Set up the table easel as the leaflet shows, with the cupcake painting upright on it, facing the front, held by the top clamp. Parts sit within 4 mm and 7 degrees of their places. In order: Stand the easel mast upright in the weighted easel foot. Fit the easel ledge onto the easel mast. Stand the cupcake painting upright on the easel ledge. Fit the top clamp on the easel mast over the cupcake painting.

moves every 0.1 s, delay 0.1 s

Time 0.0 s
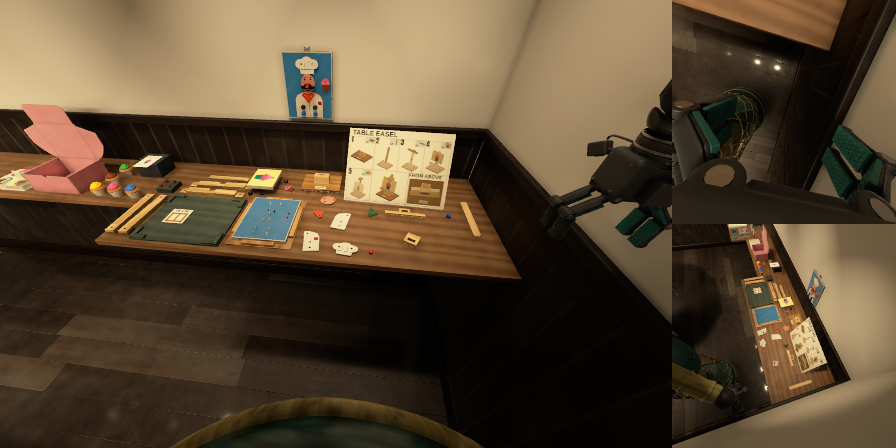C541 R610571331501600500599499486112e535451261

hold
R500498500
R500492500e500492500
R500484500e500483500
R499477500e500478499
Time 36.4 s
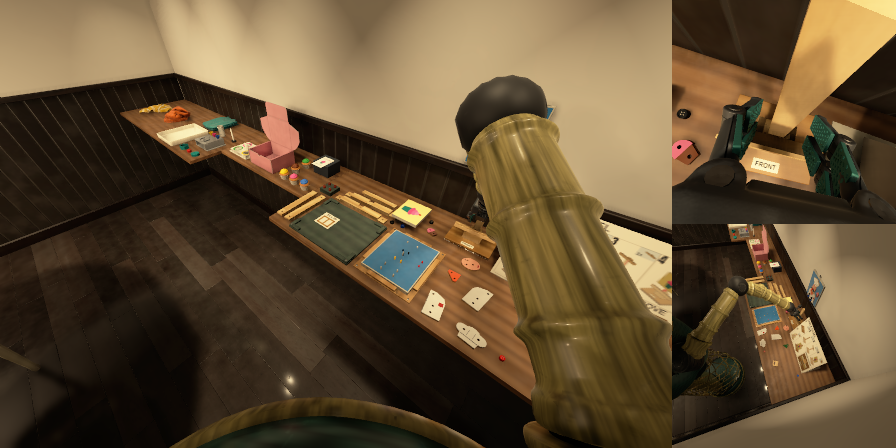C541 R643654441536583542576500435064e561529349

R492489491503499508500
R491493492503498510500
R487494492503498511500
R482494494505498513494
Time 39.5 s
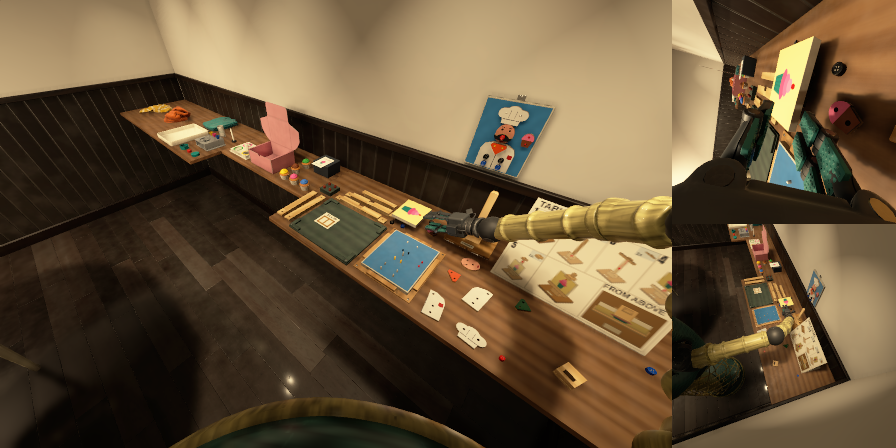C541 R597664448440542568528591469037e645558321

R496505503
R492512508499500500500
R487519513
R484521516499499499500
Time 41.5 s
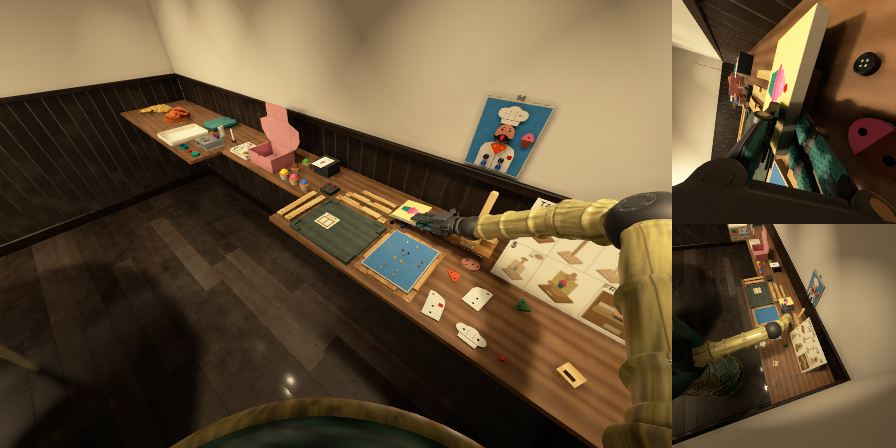C541 R587671458439542567529591469021e634566331

R498467502
R498475502
R498487501
hold
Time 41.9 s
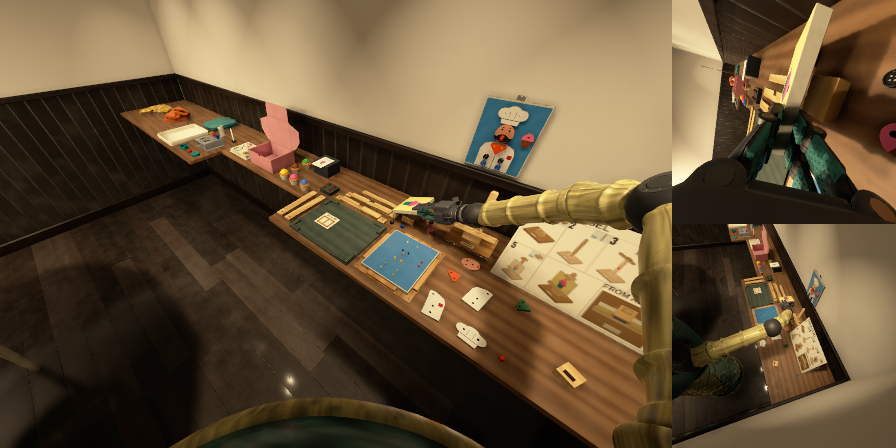C541 R586658459440543567529590468015e634555330

R499499500
hold
hold
hold
R503496497500497498500
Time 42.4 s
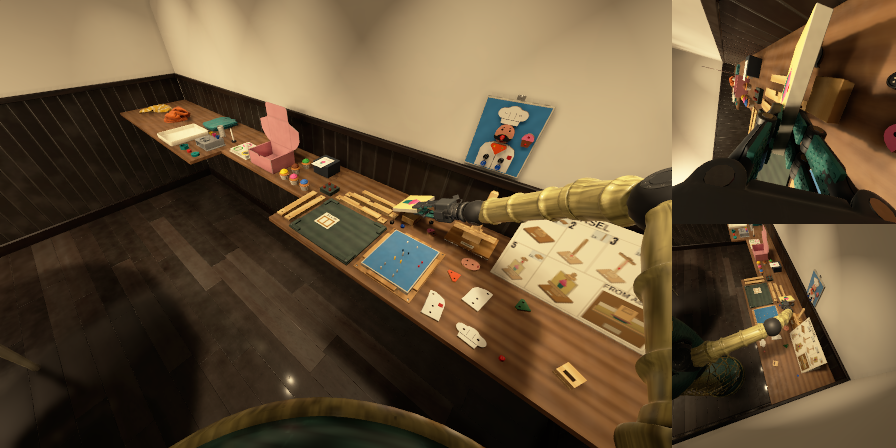C541 R586657460440544567529590467015e633554330

R509491495501494495500
R515485492501490492500
R519481488501486490500
R522479486501484489500
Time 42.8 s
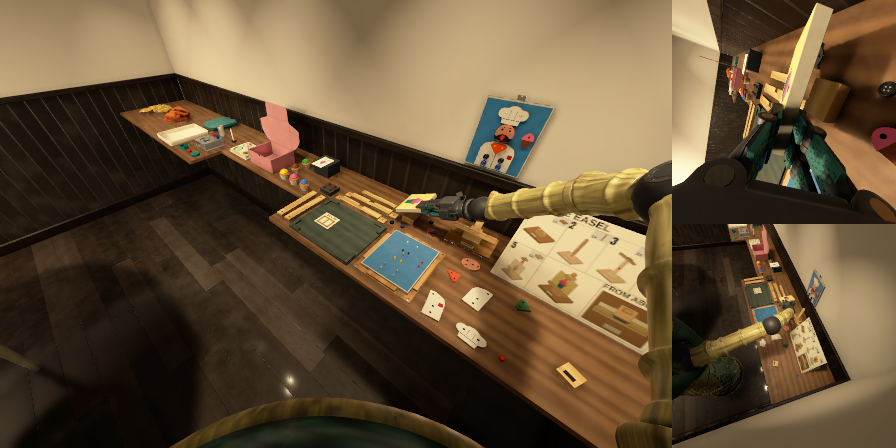C541 R590654458437547562537588471015e632549330

R523479486501484488500e486474502
R524480485501484488500e487476501
R525480485501483488500e491481499
R525481483500483488500
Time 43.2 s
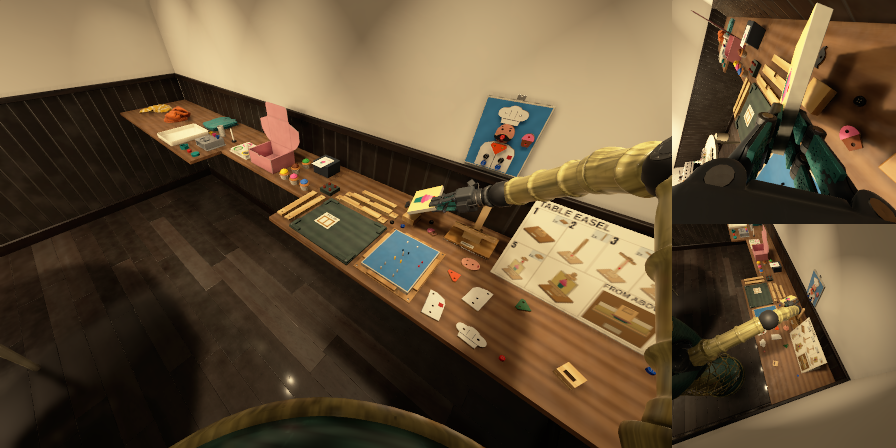C541 R600645452433557548557581484015e627538330

R526482483500484488500
R526484483501484488500
R526485483501483488500
R526486484501483488500
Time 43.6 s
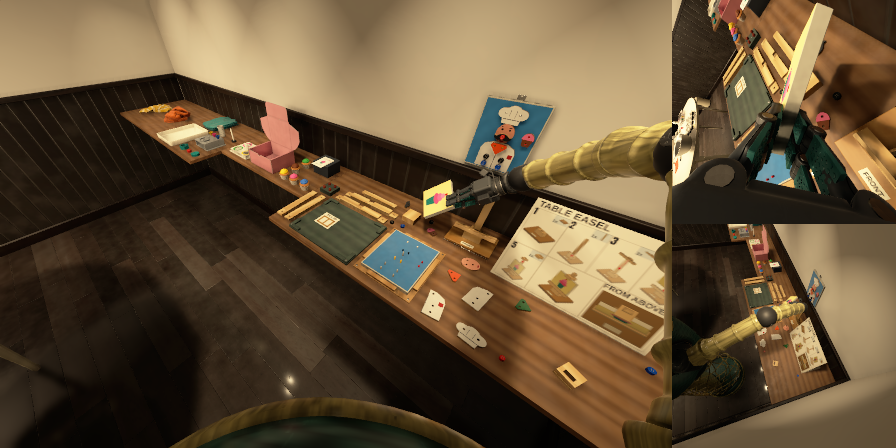C541 R612638445434568532572569500015e625531329

R527487485501484488500
R526489485501484489500
R526491486501483489500
R527492487501483488500
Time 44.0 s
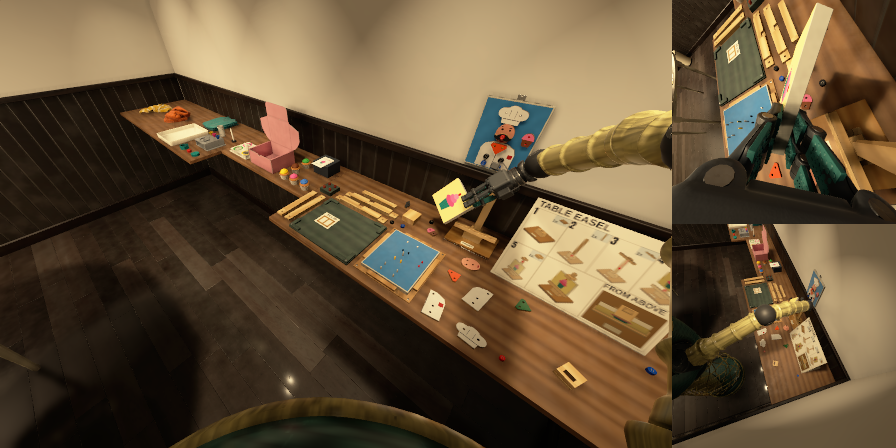C541 R623632438441578518580556520015e624528328

R526494488501484488500
R526495488501484488500
R526496490501484488500e492498505
R526497493501483488500
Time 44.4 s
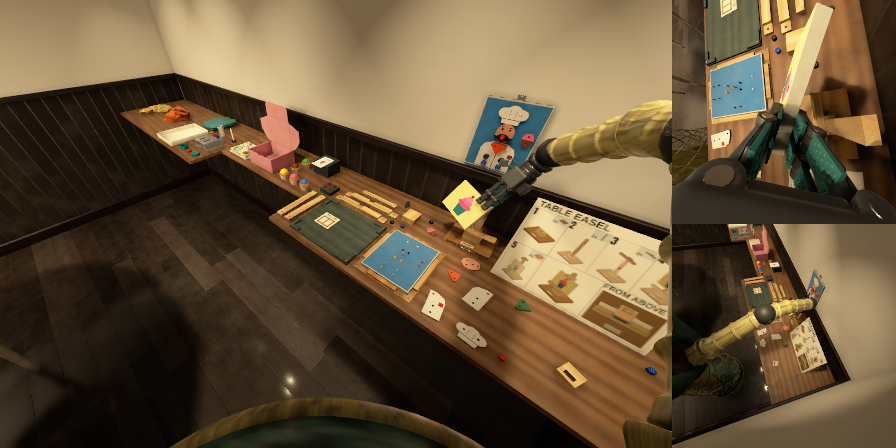C541 R635630433452588506581542540015e622526328

R525499495501483488500
R523501498501484489500
R522502500501485489500
R519503503501487490500
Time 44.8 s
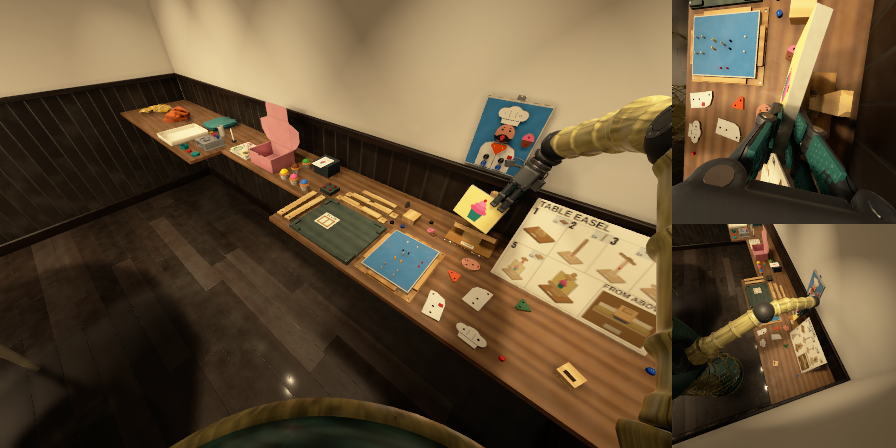C541 R646629431467594497575528560015e620528331

R515504505501489491500
R510504505501492494500
R507502503501495496500
R503501501501497498500
